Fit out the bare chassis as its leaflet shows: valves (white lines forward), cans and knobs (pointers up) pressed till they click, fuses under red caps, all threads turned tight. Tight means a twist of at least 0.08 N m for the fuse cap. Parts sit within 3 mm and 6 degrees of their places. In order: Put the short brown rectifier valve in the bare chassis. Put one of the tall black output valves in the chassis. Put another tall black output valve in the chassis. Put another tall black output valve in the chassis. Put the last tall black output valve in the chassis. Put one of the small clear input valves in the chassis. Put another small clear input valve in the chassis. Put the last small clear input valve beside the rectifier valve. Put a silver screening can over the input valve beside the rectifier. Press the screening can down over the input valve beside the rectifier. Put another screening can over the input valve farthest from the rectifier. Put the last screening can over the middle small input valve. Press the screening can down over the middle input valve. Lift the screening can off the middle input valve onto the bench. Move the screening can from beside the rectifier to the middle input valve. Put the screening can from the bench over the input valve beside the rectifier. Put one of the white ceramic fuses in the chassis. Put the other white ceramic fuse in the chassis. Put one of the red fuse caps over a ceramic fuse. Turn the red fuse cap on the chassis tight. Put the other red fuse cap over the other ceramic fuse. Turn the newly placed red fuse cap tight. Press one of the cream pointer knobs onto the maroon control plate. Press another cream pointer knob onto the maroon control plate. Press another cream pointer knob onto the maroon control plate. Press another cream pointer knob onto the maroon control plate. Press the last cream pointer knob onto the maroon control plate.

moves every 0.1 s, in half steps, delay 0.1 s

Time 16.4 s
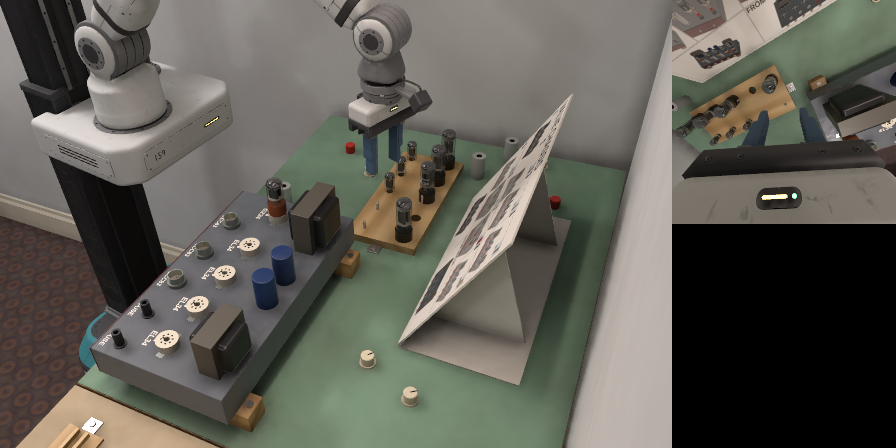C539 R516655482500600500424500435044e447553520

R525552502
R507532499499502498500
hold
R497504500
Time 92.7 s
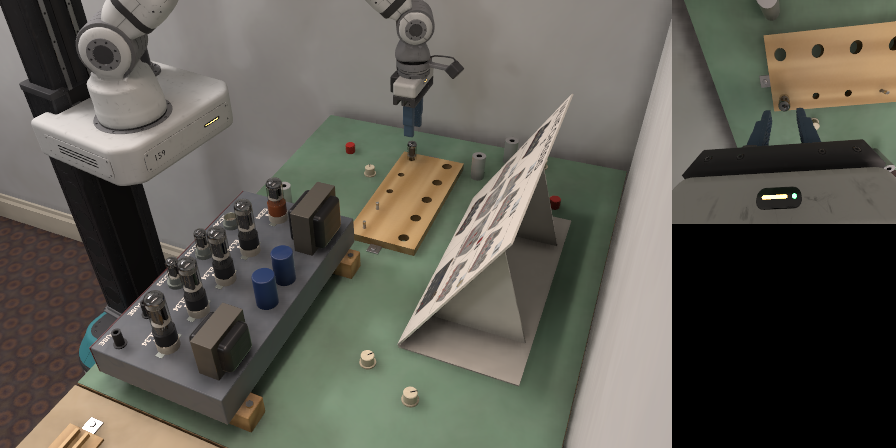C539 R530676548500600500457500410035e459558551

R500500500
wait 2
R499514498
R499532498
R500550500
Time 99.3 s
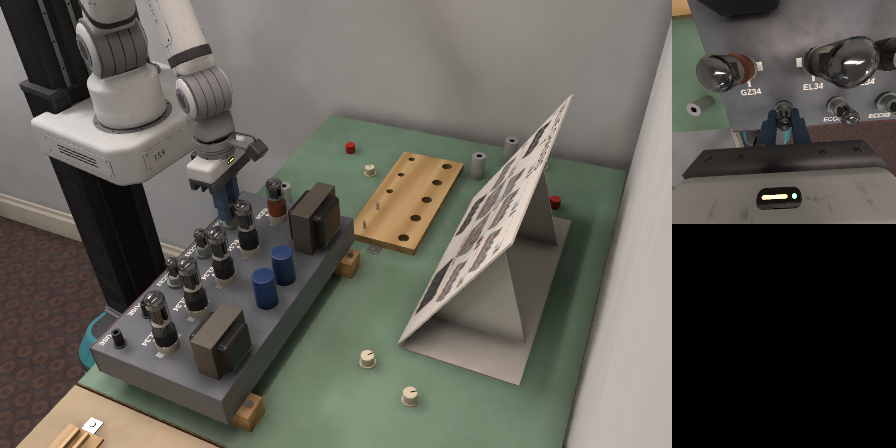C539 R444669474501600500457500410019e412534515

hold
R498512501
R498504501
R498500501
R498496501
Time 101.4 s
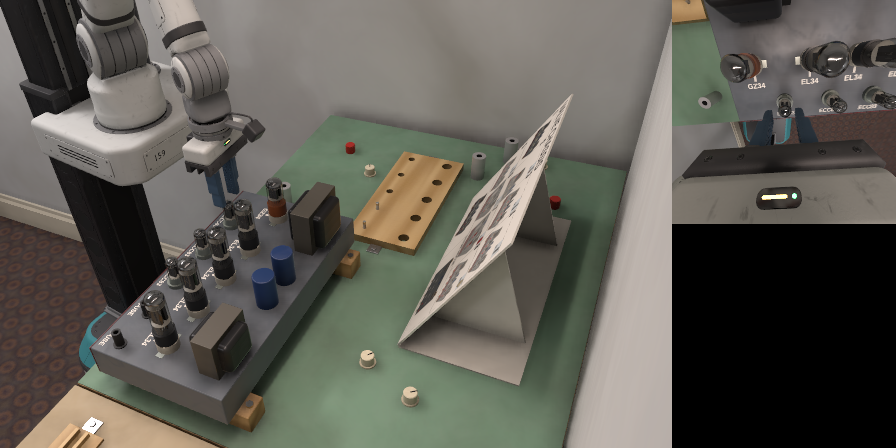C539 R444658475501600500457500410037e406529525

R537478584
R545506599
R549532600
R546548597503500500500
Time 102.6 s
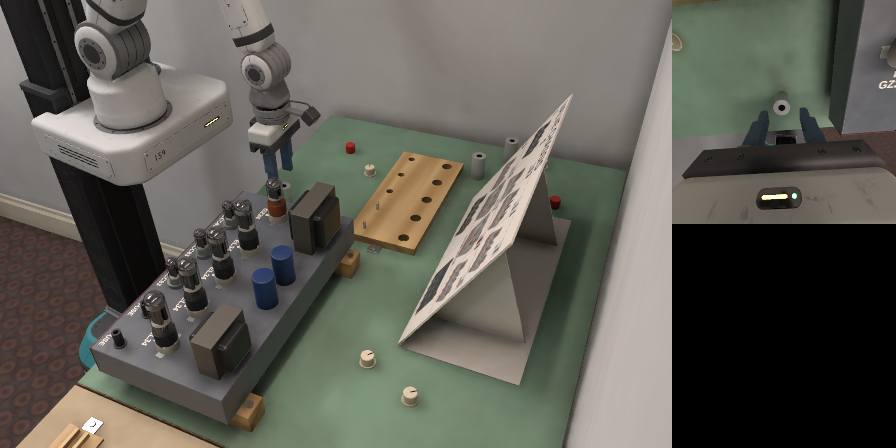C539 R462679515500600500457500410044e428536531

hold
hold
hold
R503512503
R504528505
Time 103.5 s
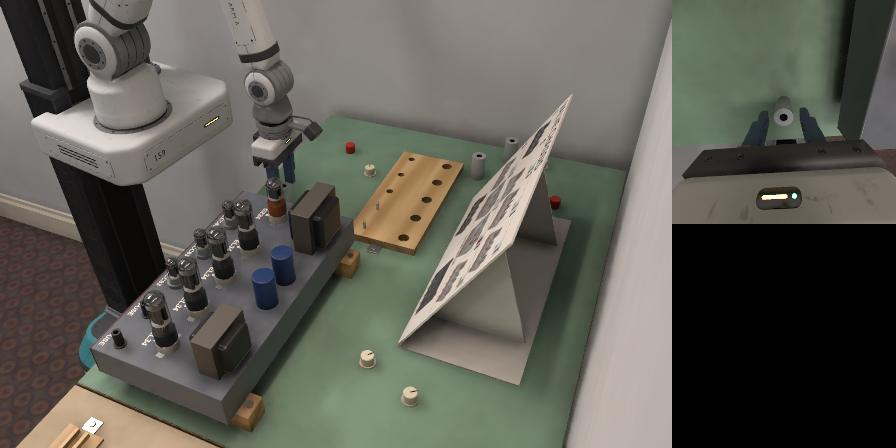C539 R463689515500600500457500410044e437543527

R498512501
hold
hold
R500498500500500500460
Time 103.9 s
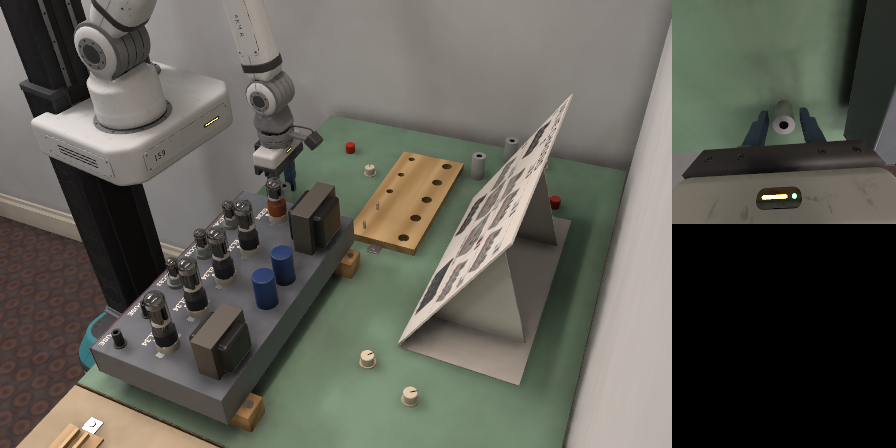C539 R463691515501600500457500410044e439544526

R500498500500500500460
R500500500500500500460
R500500500500500500465
hold
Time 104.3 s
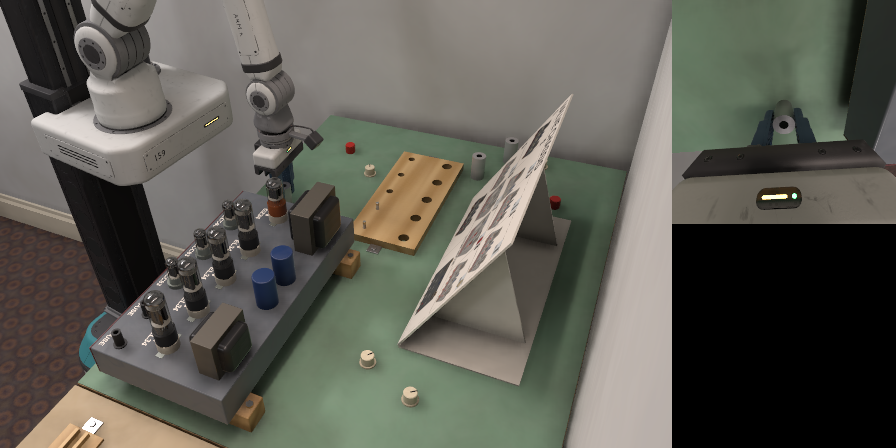C539 R463691515501600500457500410027e439544527

hold
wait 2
R499486498
R497468497
R494438487
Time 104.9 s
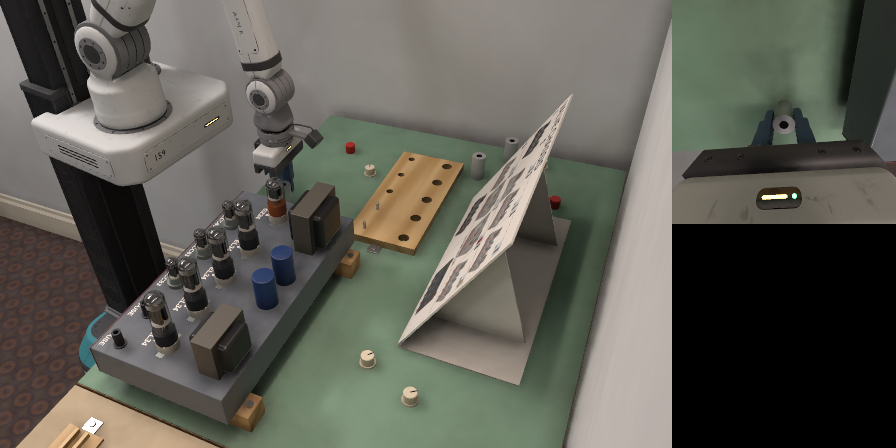C539 R462688515501600500457500410027e436542528

R489416475
R484402463
R481400456
R476404450
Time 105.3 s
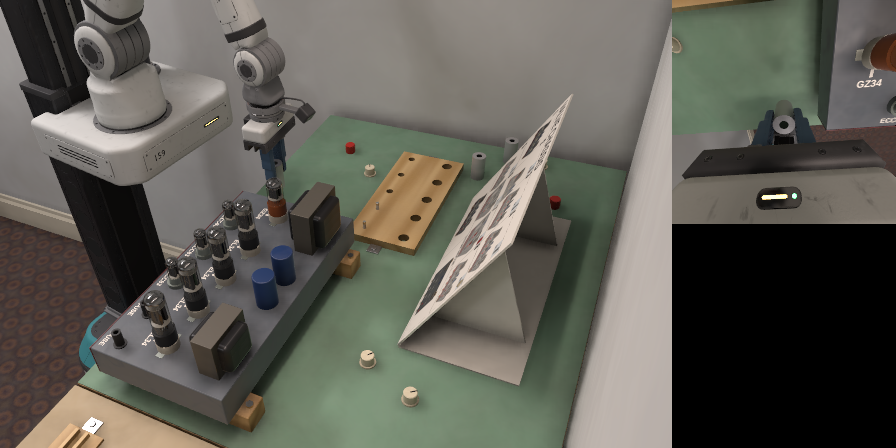C539 R459669508501600500457501410027e418531532

R473408444
R471410438
R468414432
R466424426
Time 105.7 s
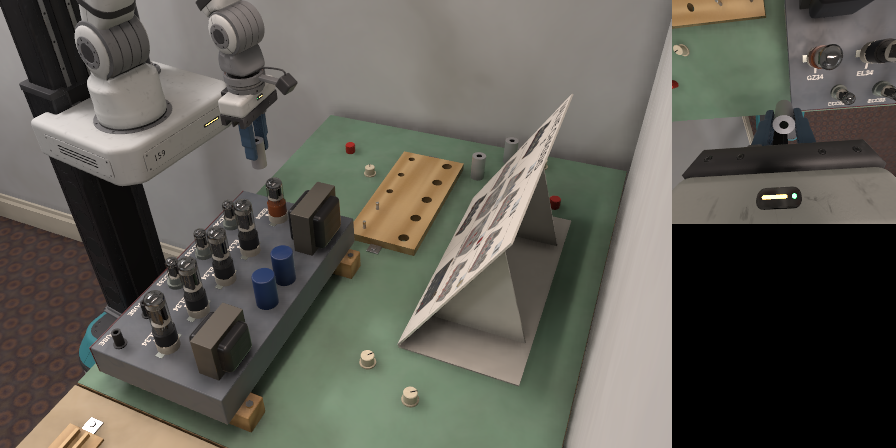C539 R453650496501600501457501410027e403525537

R464436421
R461462418
R464488421
R473520441
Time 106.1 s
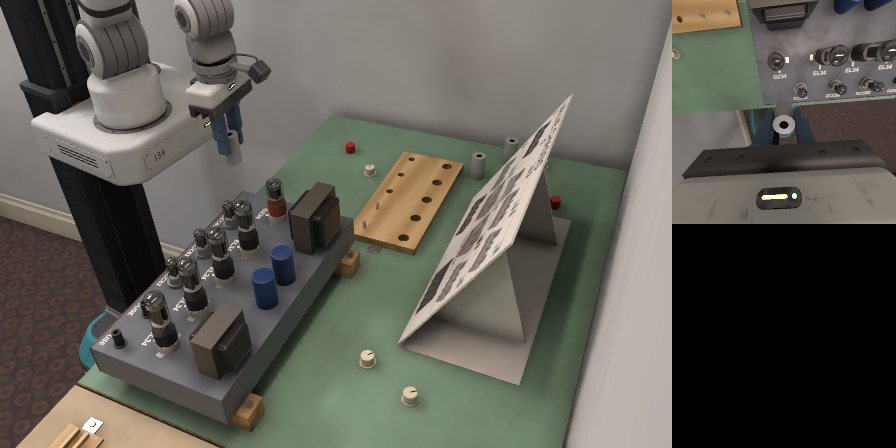C539 R446641479501600501457501410027e399525534

R484540463
R493540482
R498528494
R498514501
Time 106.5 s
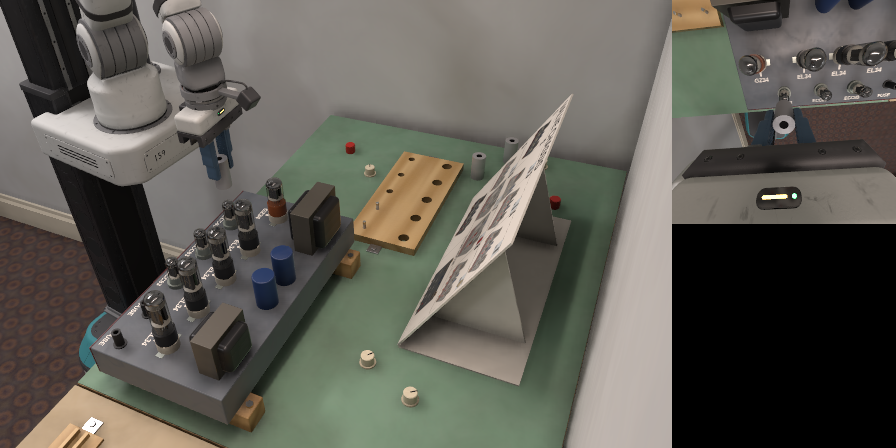C539 R443648474501600501457501410027e402527528

hold
hold
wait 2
R500518500
R500534500
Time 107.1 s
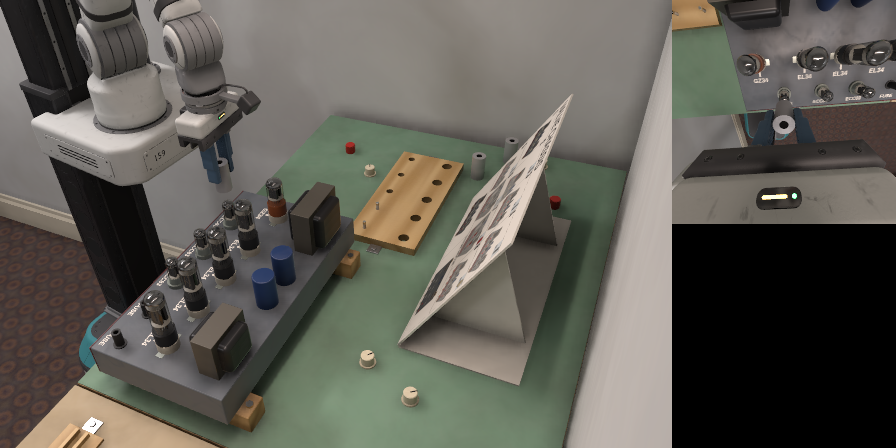C539 R443649474501600500457501410027e403528527

R500540500
R500534500
R500532500
R500532500
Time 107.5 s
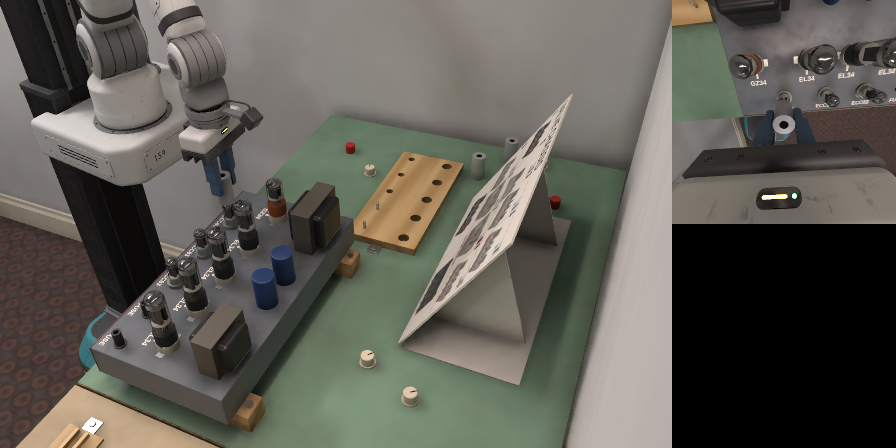C539 R443657474501600500457501410027e406530523

R500530500
R498524501
R498512501
R500504500
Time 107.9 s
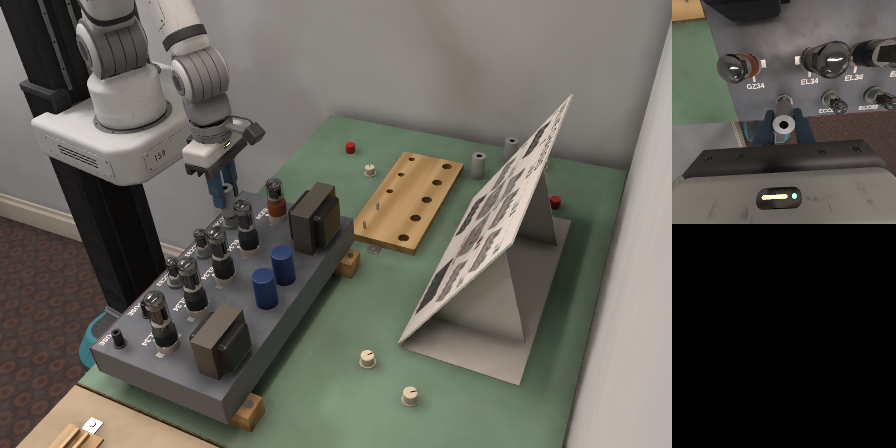C539 R443663474501600500457501410027e408532520

hold
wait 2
R500500500
R502504499
R502514499
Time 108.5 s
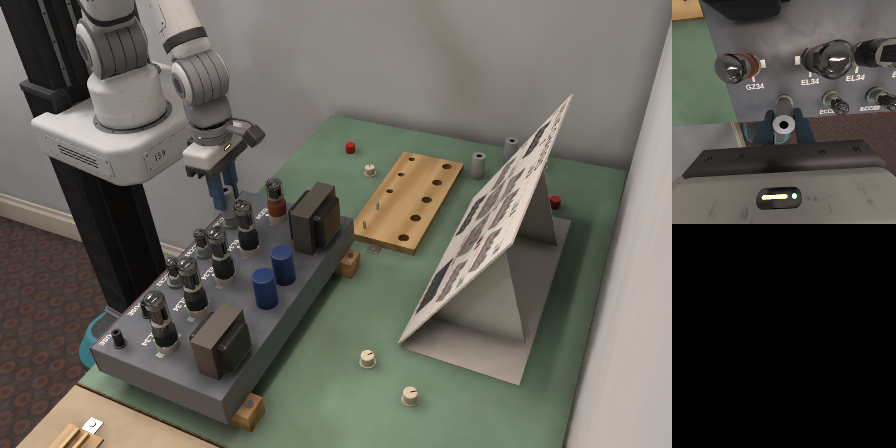C539 R443663474501600500457501410027e409532519

R500522500
R500522500
R500516500
R500512500
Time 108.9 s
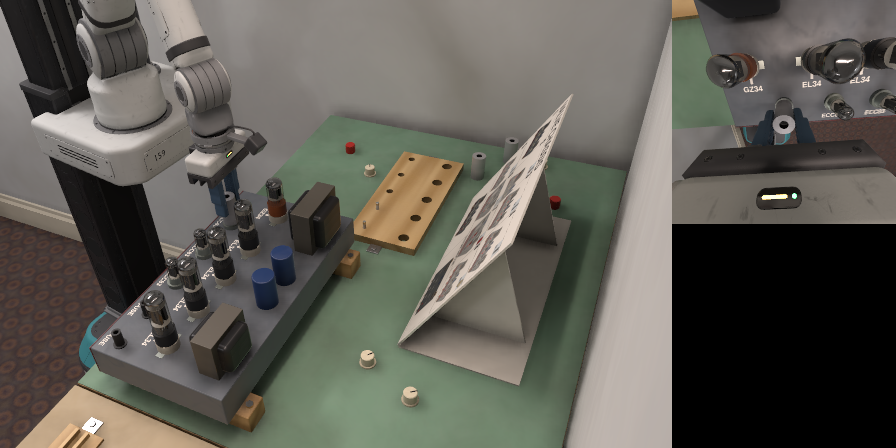C539 R444667474501600500457501410027e411533517

R500516500
R500522500
R498526501500500500500
R498526501
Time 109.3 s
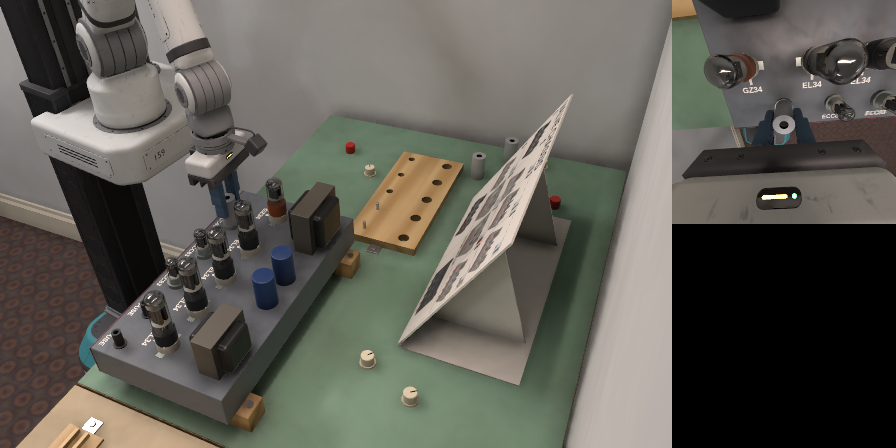C539 R444667474501600500457500410027e411534516

hold
R498520501
hold
R498518501
R498510501
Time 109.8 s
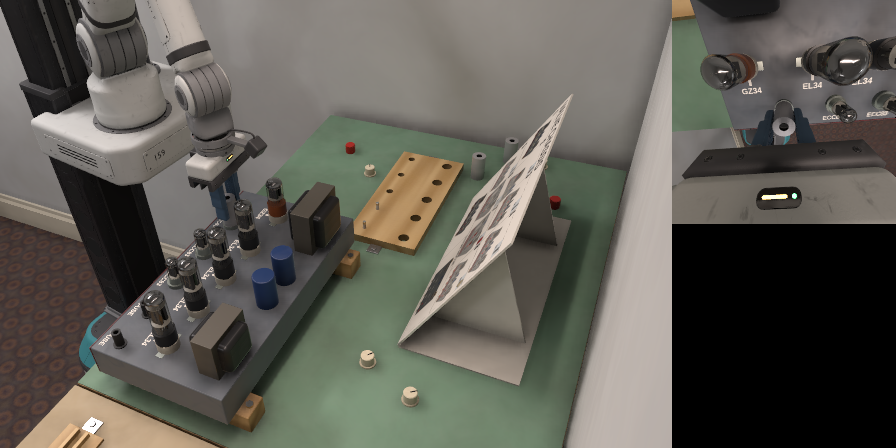C539 R444668474501600499457500410027e411534516

R498502501
R498496501
R498494501
R500494500
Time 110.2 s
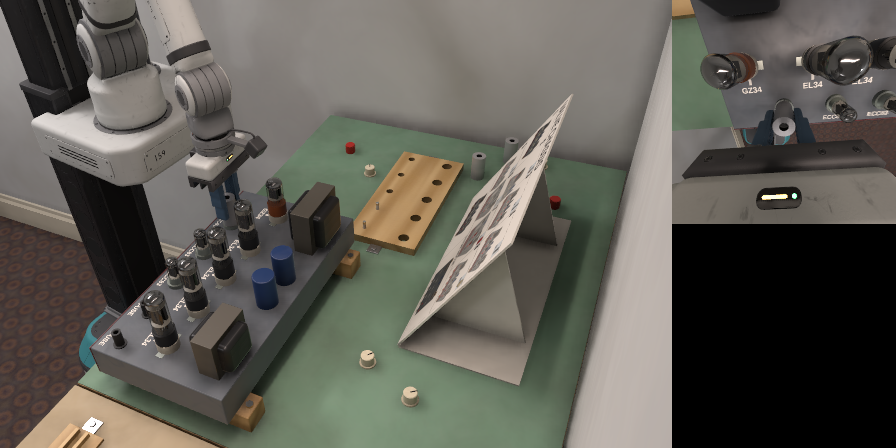C539 R444667474501600500457500410027e411534517

hold
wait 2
R500502500
R500506500500500500513
hold
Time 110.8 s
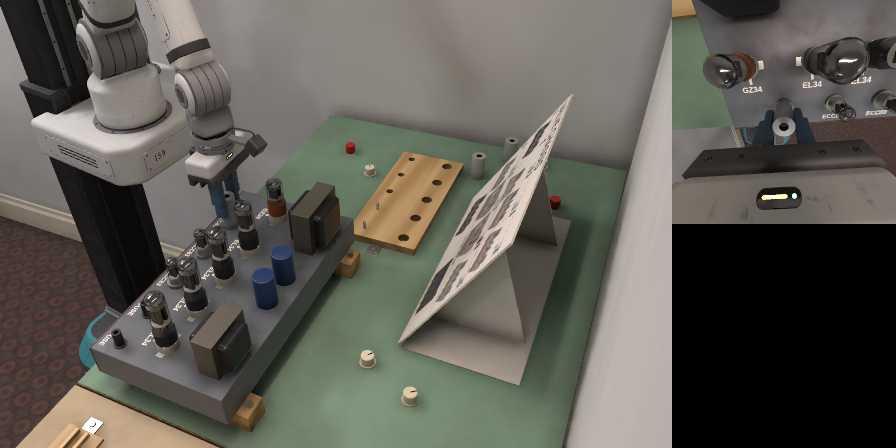C539 R444667474501600500457500410027e411534517

hold
hold
hold
hold
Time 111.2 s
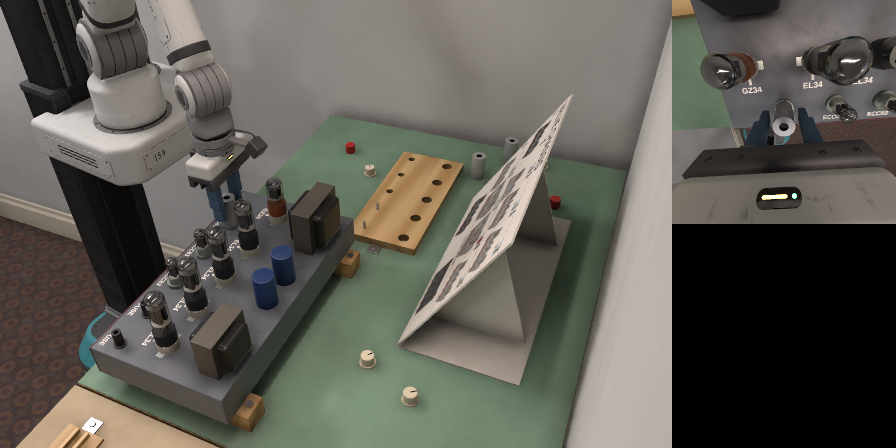C539 R444668474501600500457500410040e411534516

hold
R500490500
R500478500
R500466500
R500460500
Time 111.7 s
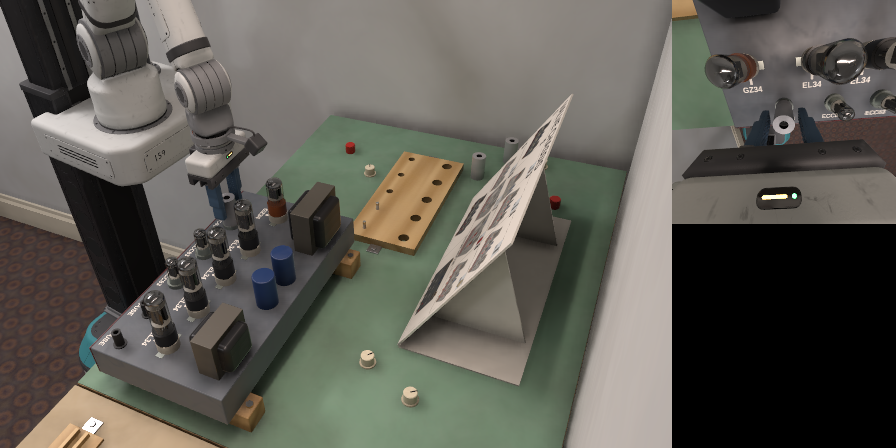C539 R444665474501600500457500410040e409532519

R502466499
R500480500
R500492500
hold
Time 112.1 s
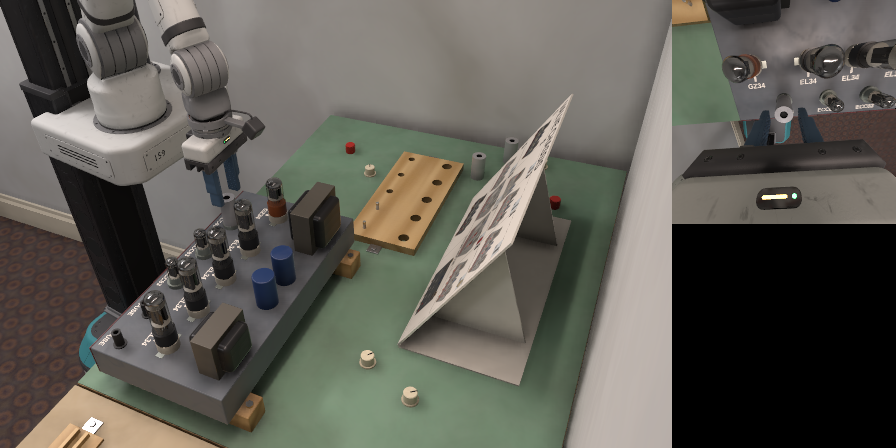C539 R444659474501600500457500410040e407530522

hold
R500500500500500500472
hold
hold
hold
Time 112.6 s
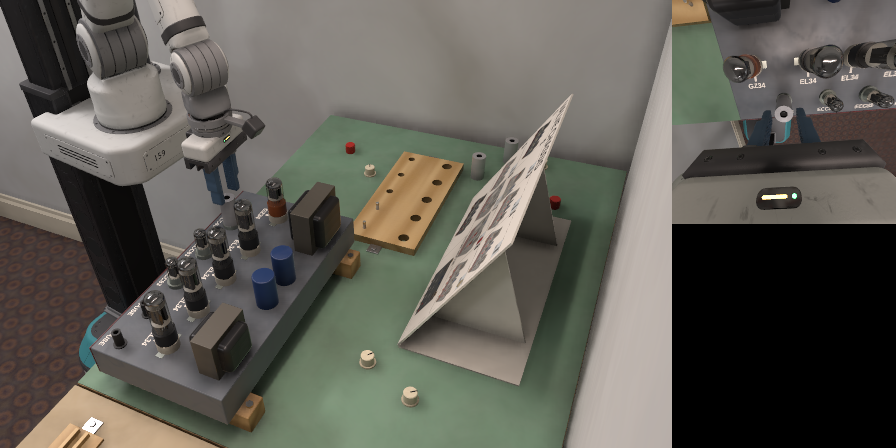C539 R444659474501600500457500410026e407530522

hold
hold
hold
R500504500
R500508500
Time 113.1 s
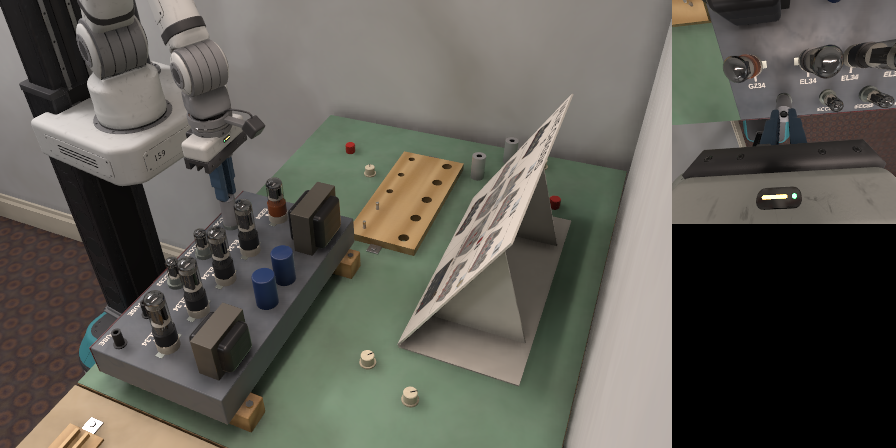C539 R444659474501600500457500410012e407530522

R500510500
R498508501
hold
hold
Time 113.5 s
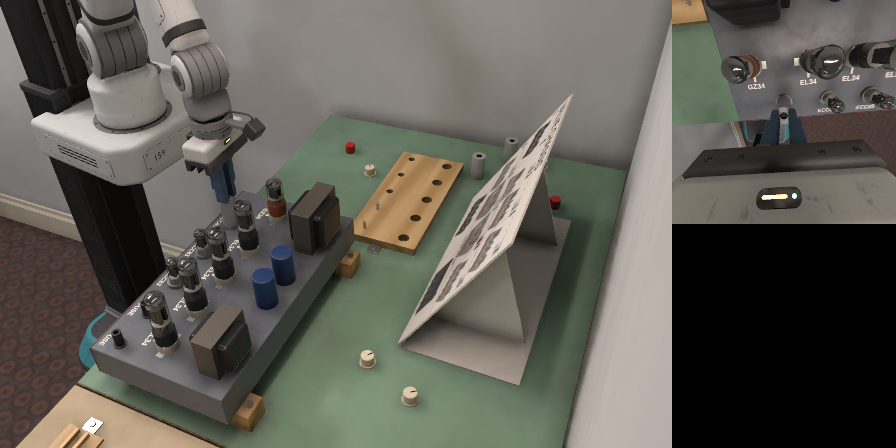C539 R444660474501600500457500410012e407531521

R498512501
R498516501
R498522501
R498526501501500502500
R498532501
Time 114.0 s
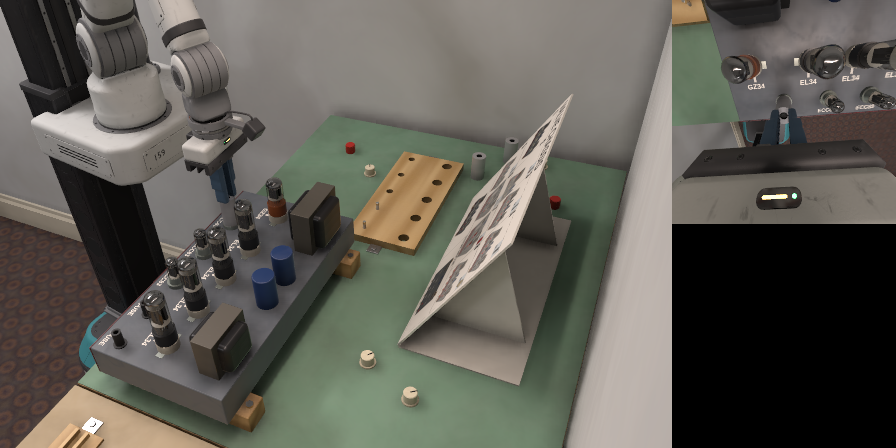C539 R444660474501600499457500410012e408531521

R498536501
R498542501
R498546501
hold
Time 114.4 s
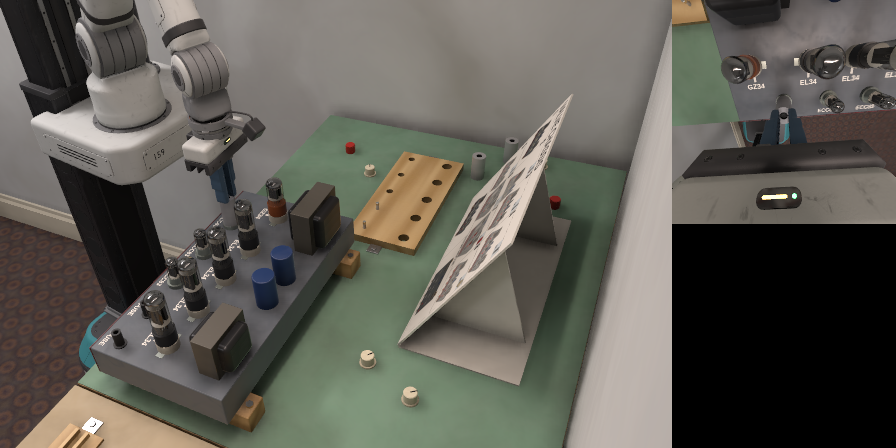C539 R444660474501600499457500410012e408531521

R503504495500500500500
hold
hold
R498504501500500500500
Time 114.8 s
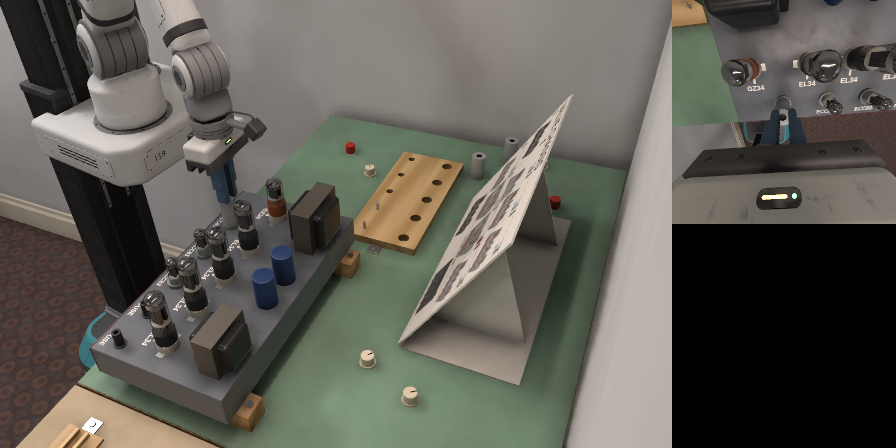C539 R444660473501600500457500410012e408531521

hold
hold
R497510505
R494520508501500502500
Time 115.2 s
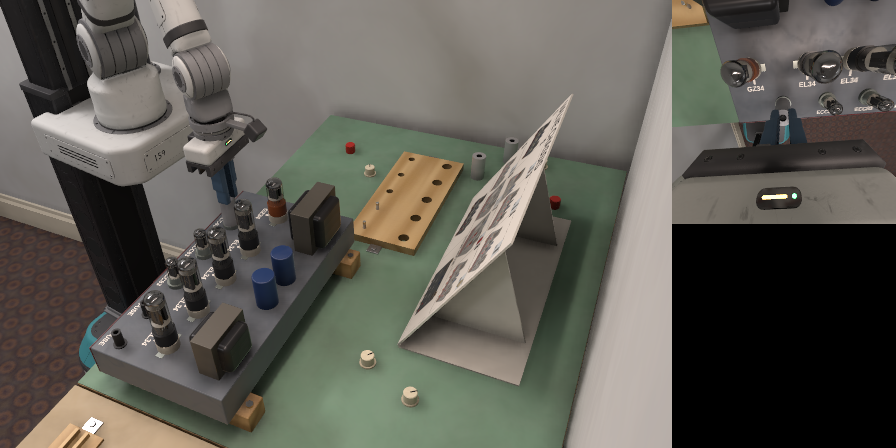C539 R444660473501600500457500410012e408531521

R494516508
R494502508503500503528
R494496508
hold
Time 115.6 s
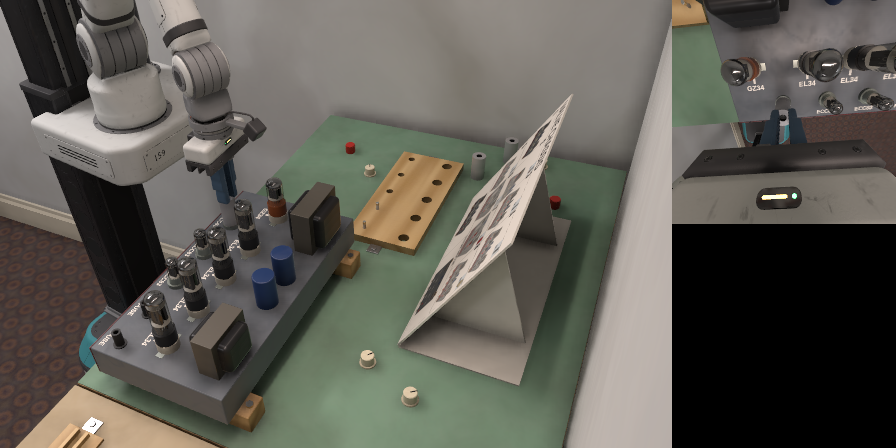C539 R444660474500600500457500410017e407531521

hold
hold
hold
hold
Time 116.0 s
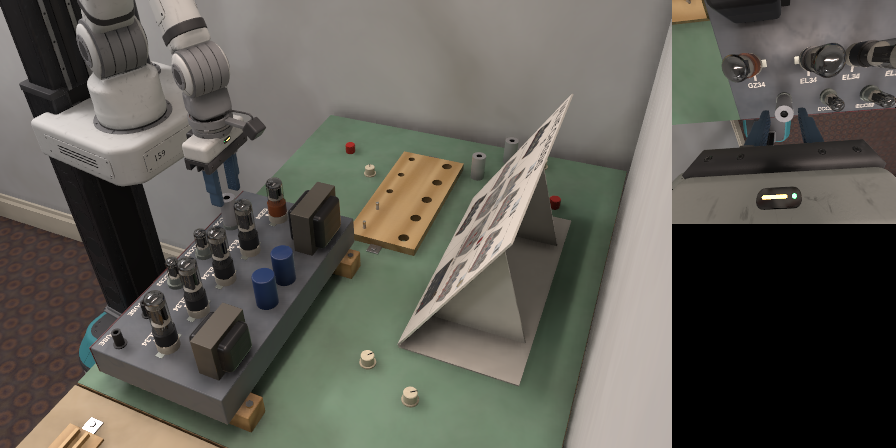C539 R444659474500600500457500410040e407531522

R500506500
R500514500
R500526500
R500534500
R500532500
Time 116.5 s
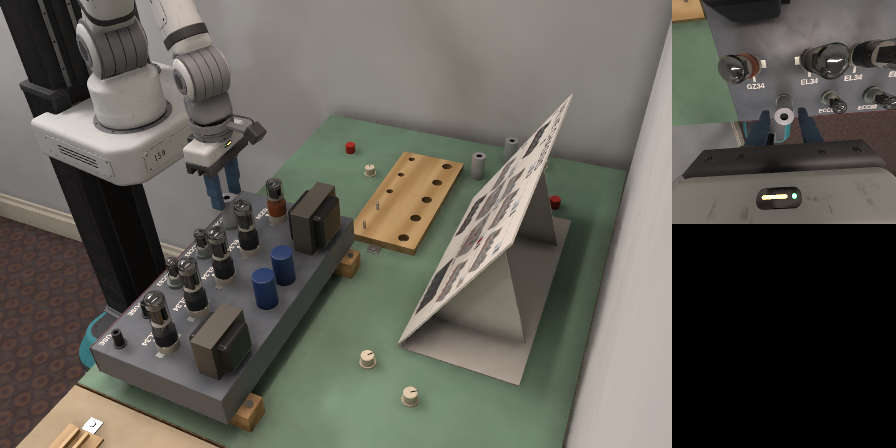C539 R444663474500600500457500410040e410532519

R500522500
R500512500
hold
hold
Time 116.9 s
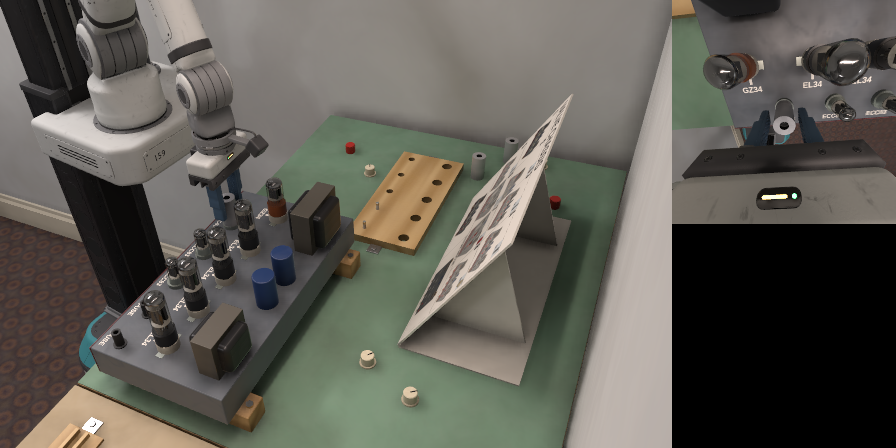C539 R444667474500600500457500410040e411534517

R500500500500500500460
hold
hold
hold
hold
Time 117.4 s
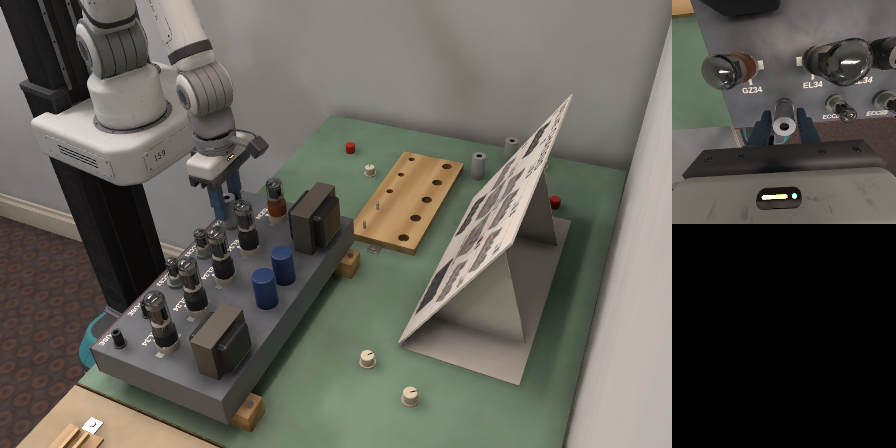C539 R444668474500600500457500410028e411534516

hold
hold
hold
R500498500
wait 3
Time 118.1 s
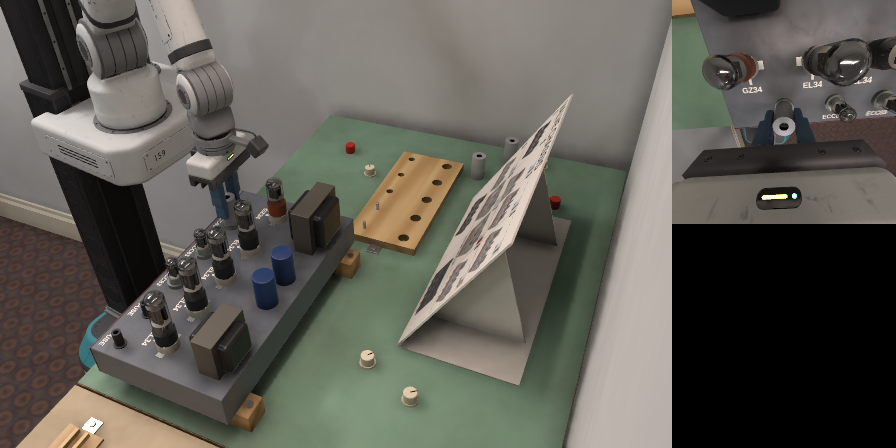C539 R444667474500600500457500410027e411534517

hold
R500500500500500500513
hold
hold
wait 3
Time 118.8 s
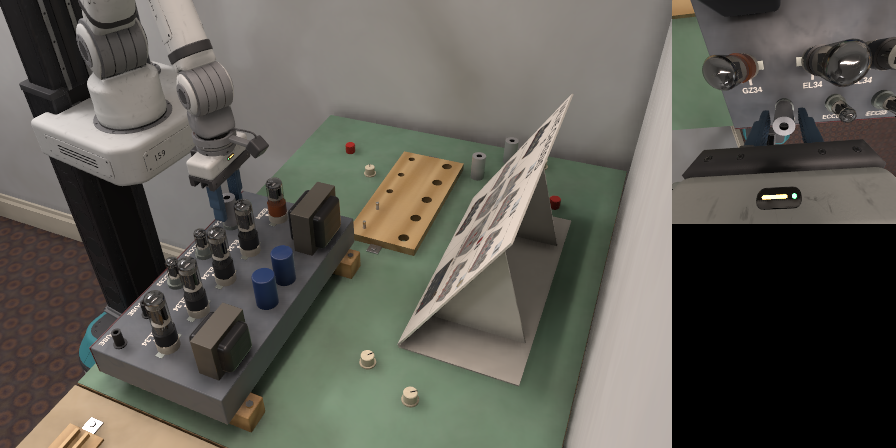C539 R444667474500600500457500410040e411534517

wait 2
R500488500
R500472500
R500448500
R498432501
R498428501
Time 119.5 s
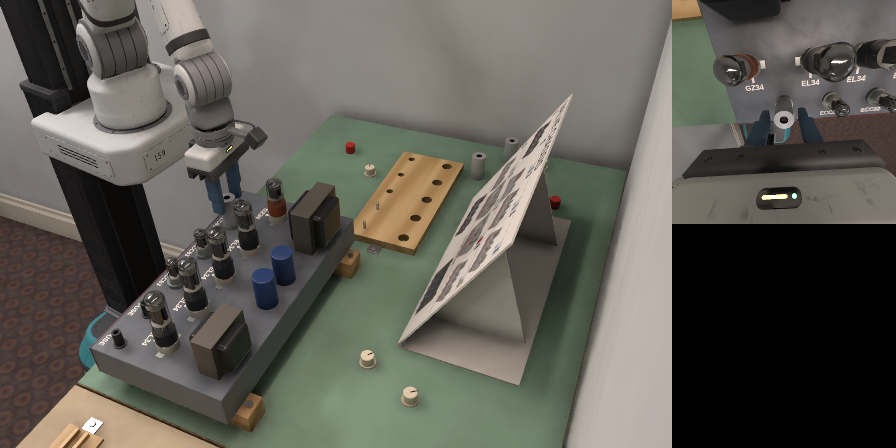C539 R444658474500600500457500410040e406530523

R500438500
R502456499
R500474500
hold
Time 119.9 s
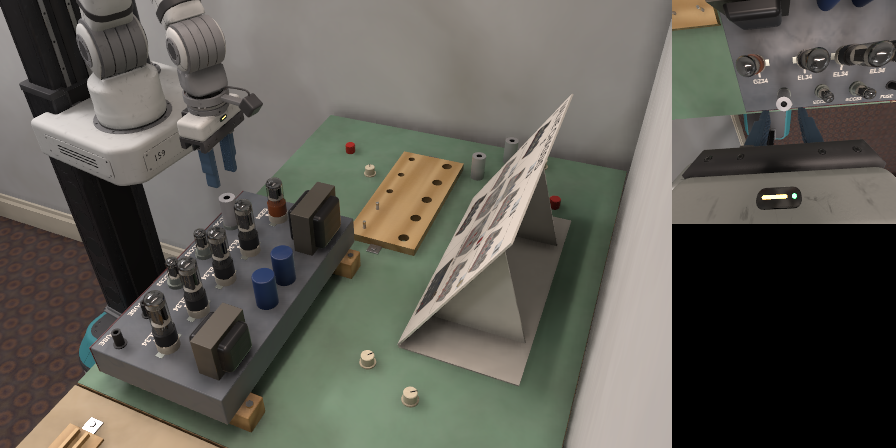C539 R444648474500600500457500410040e402527528

R500496500
hold
hold
hold
B506500504
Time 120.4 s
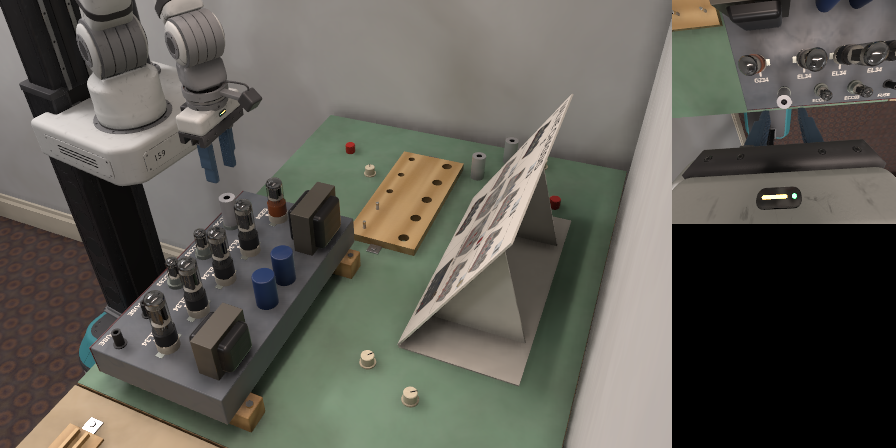C539 R444647474500600500457500410040e402527529

B515500510
B526500518
B534501527
R503502500 B541501535
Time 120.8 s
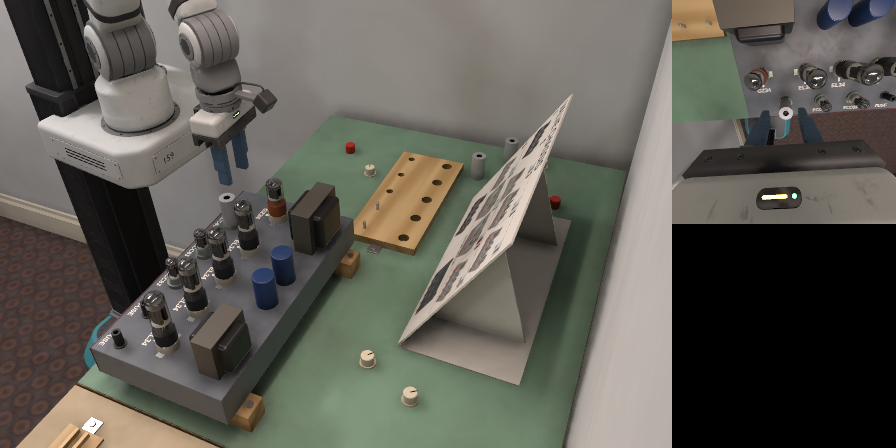C539 R454647471500600500459500409040e411527524

B544502539
B545502540
B541503538
B535503533
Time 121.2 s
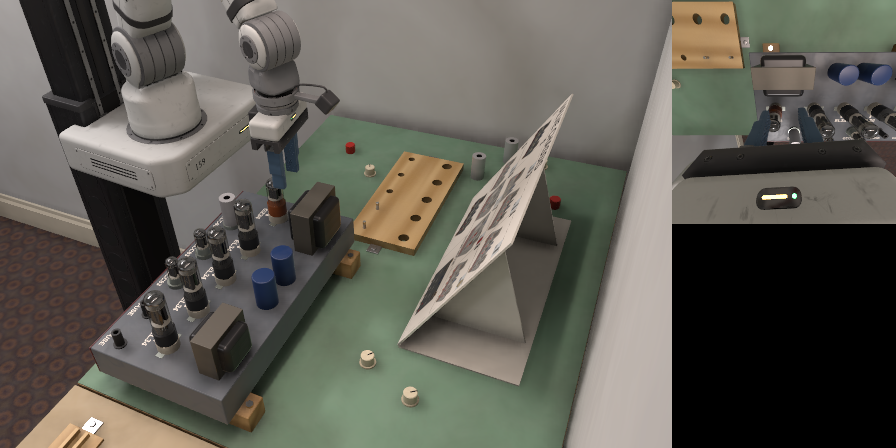C539 R477648468500600500467500406040e429527517

B526504524
B515505512
R497498499
hold
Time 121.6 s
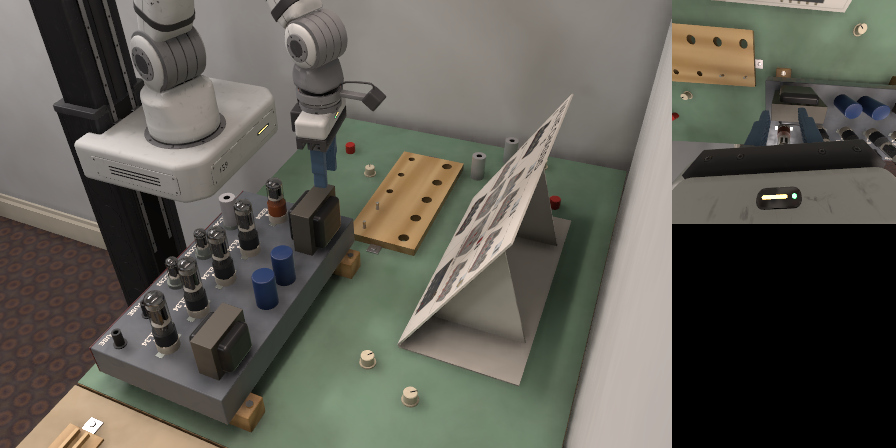C539 R487648468499600500472500404040e437527515

hold
hold
hold
hold
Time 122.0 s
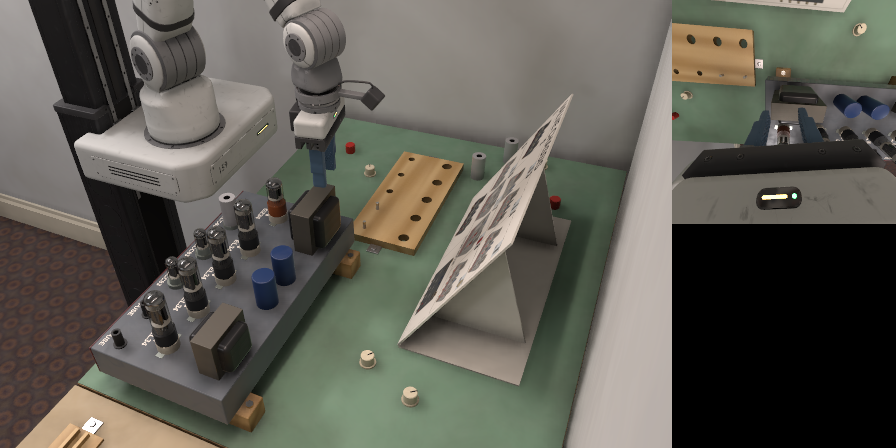C539 R487648468500600500472500404040e437527515

hold
hold
R504486502500500500504 B500500500
R510472508
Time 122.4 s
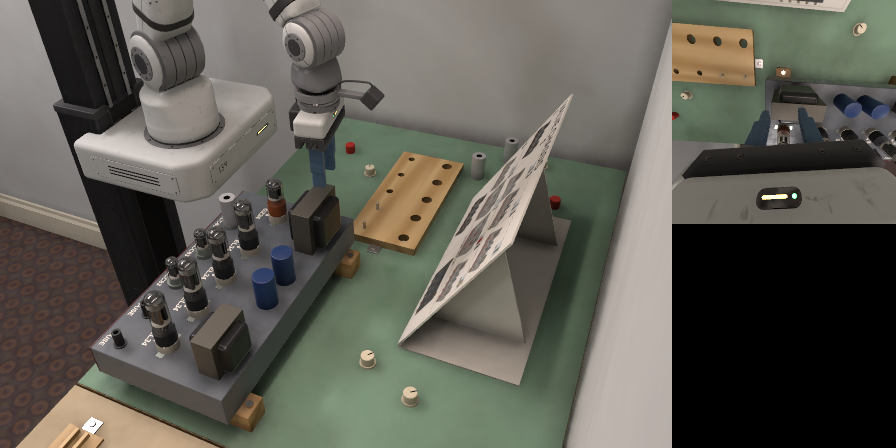C539 R487647468500600500472500404040e437527516

R527464525500502500500
R548468543
R569482559500504500500
R581500568500504500500
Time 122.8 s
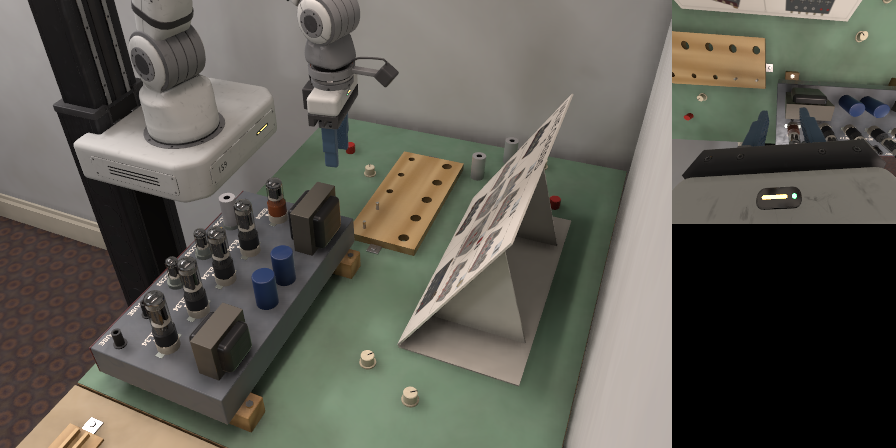C539 R496640476500600500470500405044e437526520

R584514573500504500500
R584522573502504499500
R584528573502506499500
R584532573502506499500
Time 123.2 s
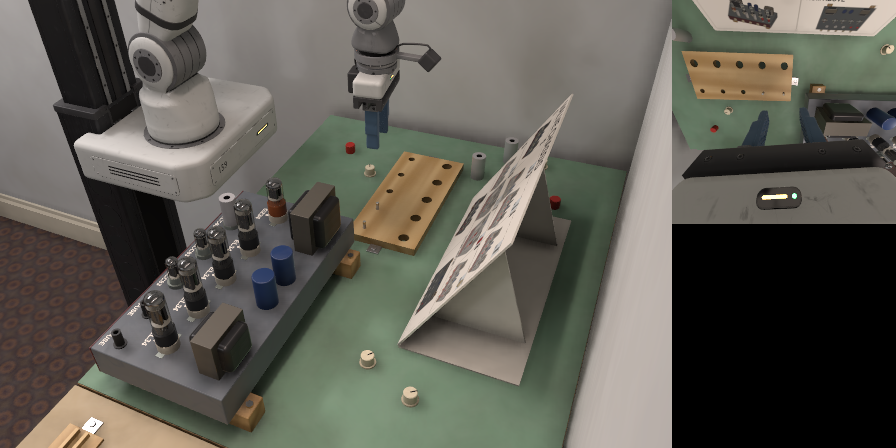C539 R513644491499600500467500406044e448529522

R583534571502506499500
R582534572502506499500
R581536570500506500500
R581540570
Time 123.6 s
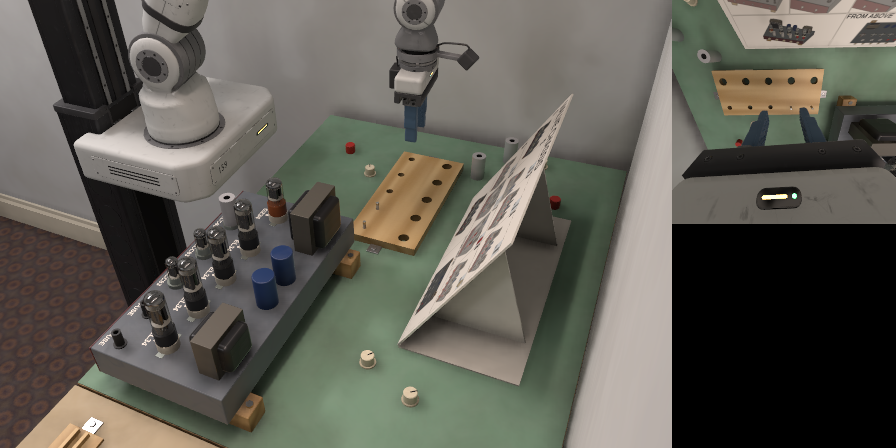C539 R531651506499600500463500407044e462535525

R581542570501504497500
R580542569501506497500
R580542569502506499500
R578546567502504499500
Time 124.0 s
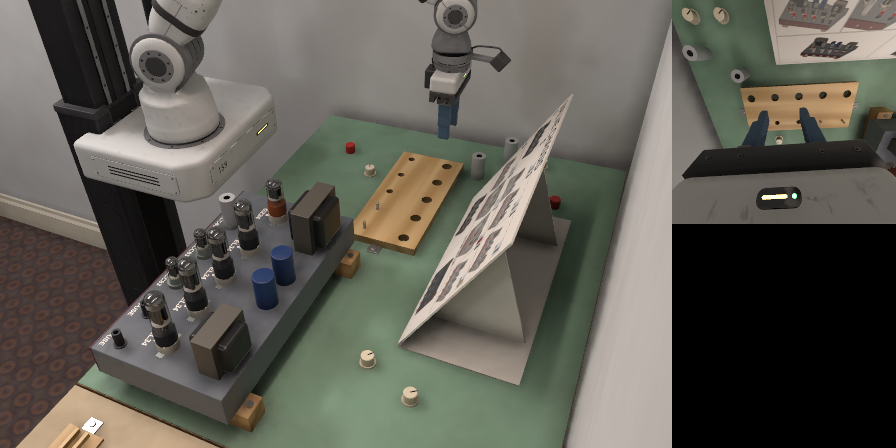C539 R547660521499600500459500409044e476544530

R575552564500504500500
R569558559500504500500
R552562546
R532562530
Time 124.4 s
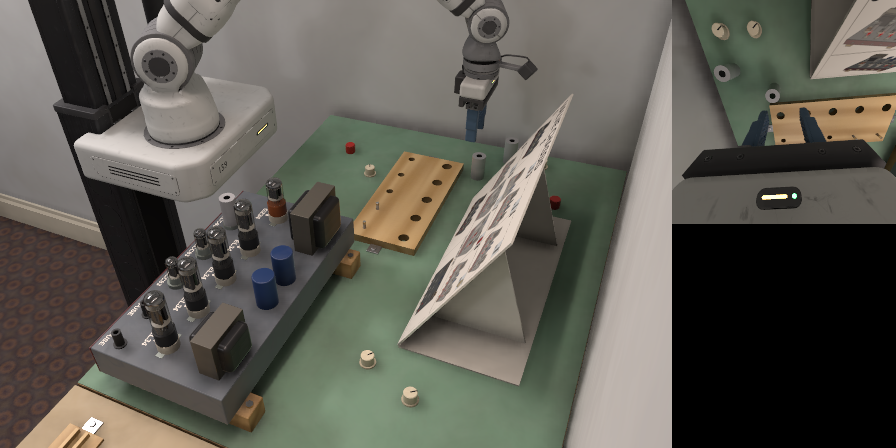C539 R562672533498600500457499410044e490557535

R515546512501500497500
R505528504
R500512500
hold
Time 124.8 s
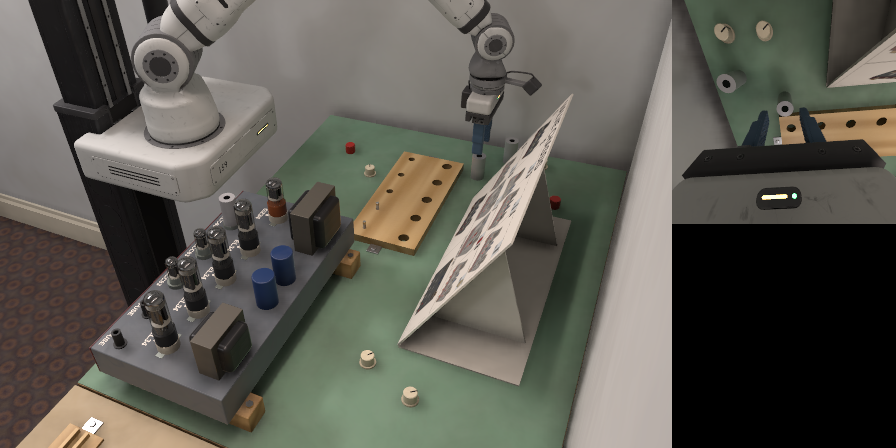C539 R564679535499600500457500410044e493561536

hold
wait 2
R499512498
R499528498
R499546498
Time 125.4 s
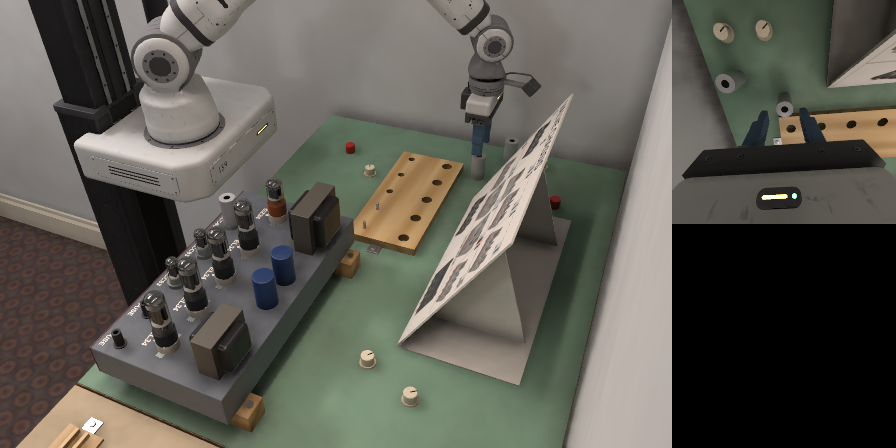C539 R563682534499600500457500410044e494563536

R499552498
R497542499
R500526500
hold
